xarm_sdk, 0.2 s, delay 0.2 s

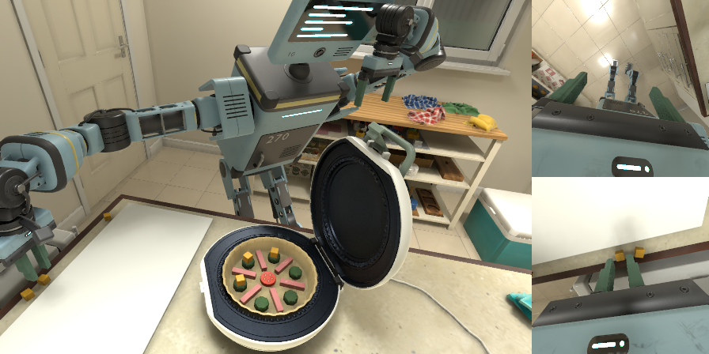R 319 -789 44, 1 -1 -100, 73 -68 1, 22. L 352 100 311, 0 0 -100, 0 -100 0, 110. Base. Camera 896 -635 571, -69 48 -55, 53 84 7
right.set_servo_cartesian([319.3, -788.8, 44.1, 179.3, -0.2, 47.0])
right.set_gripper_position(168)
left.set_servo_cartesian([351.6, 100.4, 310.9, 180.0, 0.0, 0.0])
left.set_gripper_position(850)
base.move(0.0, 0.0, 0.0)

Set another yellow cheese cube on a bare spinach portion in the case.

right.set_servo_cartesian([319.8, -787.7, 20.1, 179.3, -0.3, 47.0])
left.set_servo_cartesian([351.6, 100.3, 310.9, 180.0, -0.1, 0.0])
base.move(0.0, -0.1, 0.0)
